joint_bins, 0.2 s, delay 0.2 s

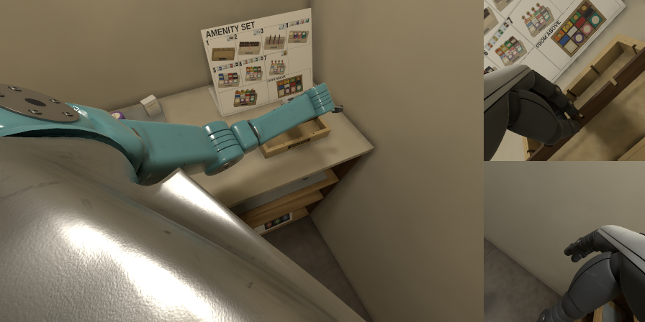R joints -42 30 -20 104 -44 -43 95, 139 -321 733, 0 -1 -100, 88 -48 0, 96, tips 15 -12 123, 21 106 124, 4 106 125. L joints 41 4 -26 61 -18 -89 77, 575 247 915, -1 3 -100, -52 -86 -2, 0, tips 16 -39 124, 24 -54 125, 5 -52 125. Torso joints 429. Base. Head 40 58. Camera 86 44 1471, 40 34 -85, 65 -76 0

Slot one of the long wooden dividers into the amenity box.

128 128 128 128 128 128 128 255 128 128 128 128 128 128 128 128 128 128 128 128 127 128 128 128 0 128 128 128 128 128 128 128 128 128 128 128 128 128 128 128
